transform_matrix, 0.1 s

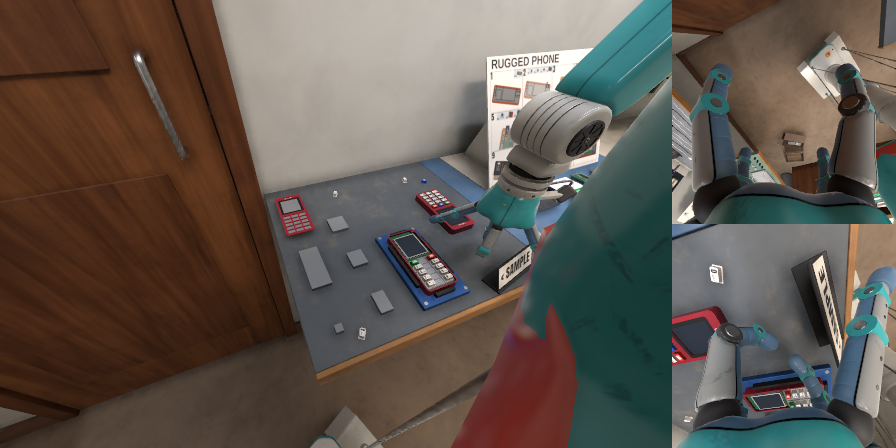R 155 -457 833, 0 0 -100, -14 99 0, 20, tips 0 -17 111, 94 0 111, 0 17 111, -96 0 109. L 452 199 1199, 0 0 -100, 0 -100 0, 126, tips 0 73 123, 73 0 123, 0 -73 123, -73 0 123. Base. Head -45 43. Camera 135 -59 1162, 52 -52 -68, -71 -71 0
right matrix: -0.991 -0.136 -0.003 0.155 -0.136 0.991 -0.001 -0.457 0.003 -0.001 -1.000 0.833; gripper: 0.020; thumb: 0.000 -0.017 0.111; index: 0.094 0.000 0.111; middle: 0.000 0.017 0.111; ring: -0.096 0.000 0.109
left matrix: 1.000 0.000 -0.003 0.452 0.000 -1.000 -0.001 0.199 -0.003 0.001 -1.000 1.199; gripper: 0.126; thumb: 0.000 0.073 0.123; index: 0.073 0.000 0.123; middle: 0.000 -0.073 0.123; ring: -0.073 0.000 0.123
base: 0.000 0.000 0.000
head: -0.784 0.751

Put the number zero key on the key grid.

right matrix: -0.990 -0.128 -0.059 0.132 -0.127 0.992 -0.007 -0.487 0.059 0.001 -0.998 0.853; gripper: 0.017; thumb: 0.000 -0.014 0.111; index: 0.097 0.000 0.108; middle: 0.000 0.014 0.111; ring: -0.097 0.000 0.108
